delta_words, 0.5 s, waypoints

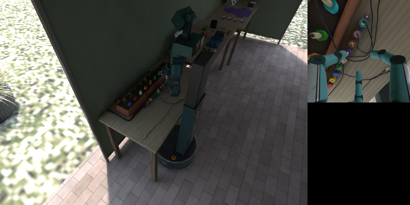R 117 1173 1438, 0 99 11, 84 6 -53, 68, tips 0 -42 150, 37 21 150, -37 21 150. Base. Camera 2154, -1 73 68, 100 1 0

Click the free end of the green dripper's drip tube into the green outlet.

R right 4 up 1 near 6 tipnear 4 cw 4 close 1t500500500i500499499m501499499 B500500500
